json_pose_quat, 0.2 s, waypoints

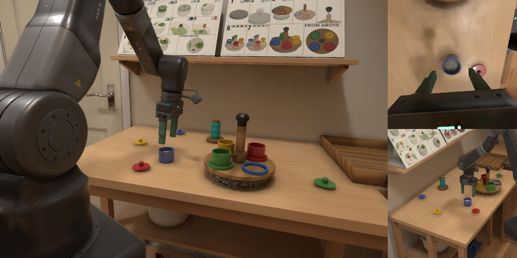R 484 144 949, -3 10 -99, -94 -34 0, 74. Base. Camera -36 -376 1168, 76 60 -25, 62 -78 3
{"arm": {"position": [0.484, 0.144, 0.949], "rotation": [0.029, -0.817, 0.574, 0.042], "gripper": 0.074}, "base": [0.000, 0.000, 0.000]}

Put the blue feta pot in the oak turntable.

{"arm": {"position": [0.484, 0.150, 0.936], "rotation": [0.041, -0.816, 0.574, 0.057]}}
